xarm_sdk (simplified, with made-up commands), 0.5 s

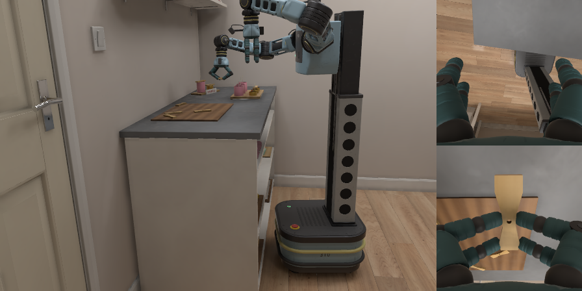R 506 -263 949, 3 16 -99, -99 15 -1, 10, tips 19 -13 108, 19 13 108, -19 18 109, -19 -17 109. L 349 291 1094, 0 0 -100, 0 -100 0, 112, tips 19 66 131, 19 -66 131, -19 -66 131, -19 66 131. Base. Camera 393 1845 1171, 7 -96 -27, -100 -6 -4
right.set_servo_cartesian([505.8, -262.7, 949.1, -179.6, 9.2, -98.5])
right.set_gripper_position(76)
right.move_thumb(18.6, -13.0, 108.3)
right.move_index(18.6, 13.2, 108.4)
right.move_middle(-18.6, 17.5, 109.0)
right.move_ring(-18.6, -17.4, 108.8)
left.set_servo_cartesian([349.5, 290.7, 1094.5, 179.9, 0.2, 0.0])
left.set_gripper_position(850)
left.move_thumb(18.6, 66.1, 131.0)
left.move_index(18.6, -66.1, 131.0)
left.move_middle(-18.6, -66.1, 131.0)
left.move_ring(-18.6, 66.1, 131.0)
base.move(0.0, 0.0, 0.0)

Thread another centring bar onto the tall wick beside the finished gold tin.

right.set_servo_cartesian([462.4, -390.3, 956.7, -179.7, 5.8, -98.4])
right.set_gripper_position(0)
right.move_thumb(18.6, -10.9, 106.6)
right.move_index(18.6, 9.7, 105.9)
right.move_middle(-18.6, 13.0, 106.1)
right.move_ring(-18.6, -12.6, 106.2)
left.set_servo_cartesian([349.3, 289.9, 1094.8, 179.9, 0.1, 0.0])
